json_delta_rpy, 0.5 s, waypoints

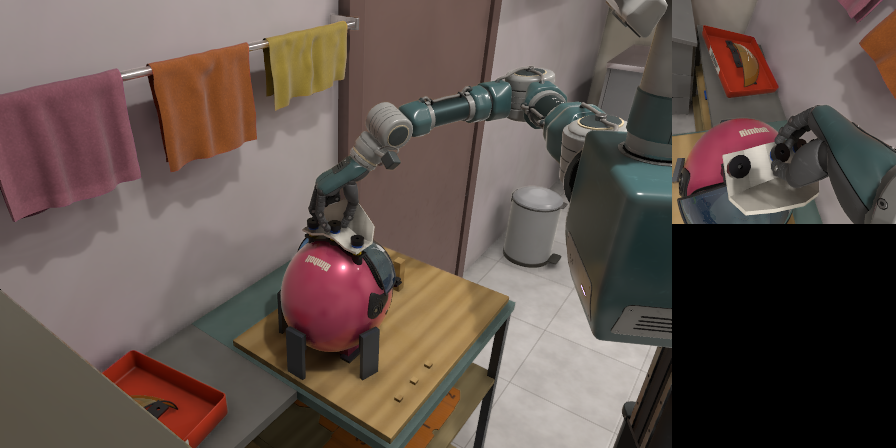R 483 -297 1095, 0 0 -100, 95 30 0, 20, tips 14 30 124, 24 65 125, 6 65 125, -10 42 57, -22 41 52. Base. Camera 330 646 1639, 14 -86 -50, -99 -16 0

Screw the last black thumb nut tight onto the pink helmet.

{"arm": {"position": {"x": 2.5, "y": 2.5, "z": -0.5}, "rotation": {"roll": 0.5, "pitch": 0.2, "yaw": -53.6}, "grip": 0.06, "thumb": {"thumb_x": 1.8, "thumb_y": 5.3, "thumb_z": -1.4}, "index": {"index_x": -1.0, "index_y": -4.9, "index_z": -0.9}, "middle": {"middle_x": 0.0, "middle_y": -3.3, "middle_z": -1.0}, "ring": {"ring_x": -0.3, "ring_y": 0.4, "ring_z": -0.1}, "little": {"little_x": 0.0, "little_y": 1.0, "little_z": -1.0}}, "base": {"forward": 0.1, "left": 0.0, "turn_left": 0.0}}
